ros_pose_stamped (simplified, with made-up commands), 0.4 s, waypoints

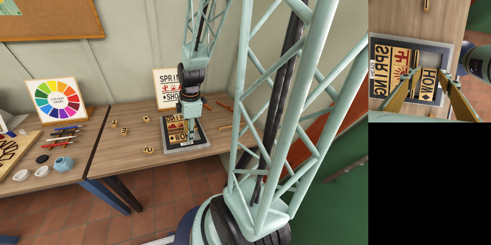R 451 -84 61, 0 0 -100, -96 29 0, 62. Base. Head -29 43. Camera 52 169 584, 64 -36 -68, -49 -87 0
pose: {position: {x: 0.4506, y: -0.0836, z: 0.0609}, orientation: {x: -0.596, y: 0.803, z: 0.000, w: 0.000}}
gripper: {position: 0.0619}
base: {forward: 0.0000, left: 0.0000, turn_left: 0.000}
head: {pan: -0.514, tilt: 0.750}

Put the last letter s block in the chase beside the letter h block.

pose: {position: {x: 0.4521, y: -0.0775, z: 0.0757}, orientation: {x: -0.607, y: 0.795, z: 0.000, w: 0.000}}
base: {forward: 0.0000, left: 0.0001, turn_left: 0.000}
head: {pan: -0.512, tilt: 0.751}
